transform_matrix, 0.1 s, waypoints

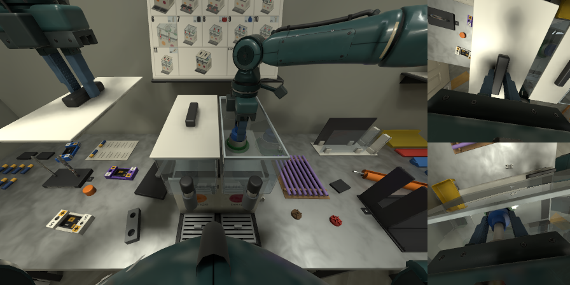R 466 -79 266, 0 0 -100, -100 0 0, 44. L 394 256 423, 1 -1 -100, 0 -100 1, 21. Base. Head 0 41. Camera 113 0 532, 75 0 -66, 0 -100 0
right matrix: 0.003 -1.000 -0.001 0.466 -1.000 -0.003 -0.002 -0.079 0.002 0.001 -1.000 0.266; gripper: 0.044
left matrix: 1.000 0.001 0.008 0.394 0.001 -1.000 -0.014 0.256 0.008 0.014 -1.000 0.423; gripper: 0.021
base: 0.000 0.000 0.000
head: -0.002 0.721

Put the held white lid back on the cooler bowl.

right matrix: 0.001 -1.000 0.001 0.466 -1.000 -0.001 -0.005 -0.079 0.005 -0.001 -1.000 0.266; gripper: 0.060
left matrix: 1.000 0.009 0.000 0.395 0.009 -1.000 -0.006 0.256 0.000 0.006 -1.000 0.424; gripper: 0.000
head: 0.013 0.711
